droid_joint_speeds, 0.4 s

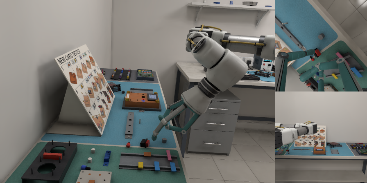R joints 95 27 -92 122 -124 94 159, 516 -13 44, 56 -4 -83, -33 90 -27, 51, tips 0 -27 200, -36 -21 140, -23 14 199. Torso joints 292. Base. Camera 486 633 398, 16 -94 -31, -98 -19 6

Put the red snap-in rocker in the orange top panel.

[-0.09, 0.01, -0.06, -0.11, -0.12, -0.11, -0.07, 0.71, 0.000, 0.000, 0.000, 0.000, 0.000, 0.000, 0.000, 0.000, 0.000, 0.000, 0.000, 0.000, 0.000]
